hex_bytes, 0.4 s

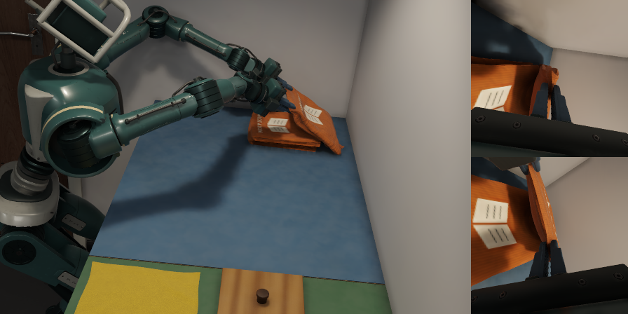R 231 771 1608, 80 48 37, 52 -85 -3, 6. L 234 771 1748, 84 52 17, 53 -85 -3, 7. Base. Camera 1708, 4 51 86, 100 -8 0

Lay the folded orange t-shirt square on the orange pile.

81A7517BF8957F5830F7F80B74D7BA89780182DF5A800800800
